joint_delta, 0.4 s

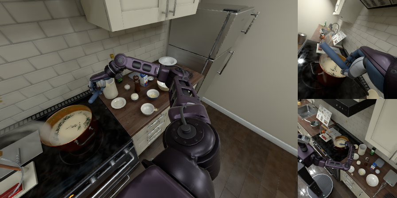R joints 63 63 -56 93 117 -52 -27, 528 -189 302, 4 44 -90, 65 67 36, 13, tips 12 25 105, 17 51 105, 3 49 105, -11 47 102, -23 47 91. Torso joints 846. Base. Camera 100 -66 650, 41 -53 -74, -79 -61 0

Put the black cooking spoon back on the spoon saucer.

R437558499476548414235487t500522492i500488495m501493497r500497499l500500500 B500500500
